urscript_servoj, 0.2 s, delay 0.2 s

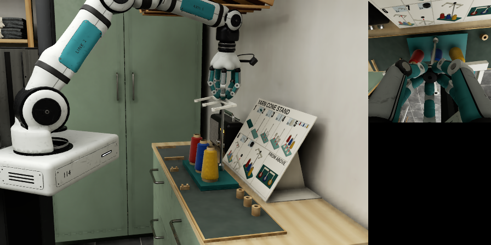R joints -52 28 74 6 76 169, 423 498 305, -5 9 -99, -48 -88 -5, 23, tips 0 -19 148, 19 -6 147, 12 16 147, -12 15 147, -18 -6 147. Torso joints 661. Base. Camera 691 -740 463, -31 93 -20, 95 32 1
servoj([-0.8990, 0.4877, 1.2905, 0.1018, 1.3270, 2.9449])
rq_move(218)
set_thumb([0.000, -0.019, 0.148])
set_index([0.019, -0.006, 0.147])
set_middle([0.012, 0.016, 0.147])
set_ring([-0.012, 0.015, 0.147])
set_little([-0.018, -0.006, 0.147])
set_torso([0.661])
set_base([0.000, 0.000, 0.0000])

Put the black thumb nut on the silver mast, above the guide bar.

servoj([-0.8972, 0.4800, 1.2911, 0.1049, 1.3322, 2.6278])
rq_move(201)
set_thumb([0.000, -0.026, 0.147])
set_index([0.025, -0.008, 0.146])
set_middle([0.016, 0.022, 0.146])
set_ring([-0.015, 0.021, 0.146])
set_little([-0.024, -0.008, 0.146])
